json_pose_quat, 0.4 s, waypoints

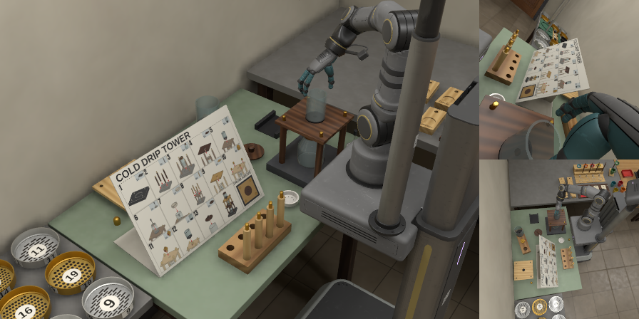R 308 -95 294, 1 -2 -100, 52 86 -1, 72, tips 13 -3 104, 20 81 105, 5 82 106. Base. Camera -425 1202 1237, 48 -61 -63, -79 -61 -1
{"arm": {"position": [0.308, -0.095, 0.294], "rotation": [0.008, 0.268, 0.963, -0.007], "gripper": 0.072, "thumb": [0.013, -0.003, 0.104], "index": [0.020, 0.081, 0.105], "middle": [0.005, 0.082, 0.106]}, "base": [0.000, 0.000, 0.000]}

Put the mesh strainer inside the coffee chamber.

{"arm": {"position": [0.305, -0.103, 0.311], "rotation": [0.007, 0.292, 0.956, 0.000], "gripper": 0.051, "thumb": [0.013, 0.009, 0.105], "index": [0.020, 0.069, 0.105], "middle": [0.005, 0.070, 0.106]}}
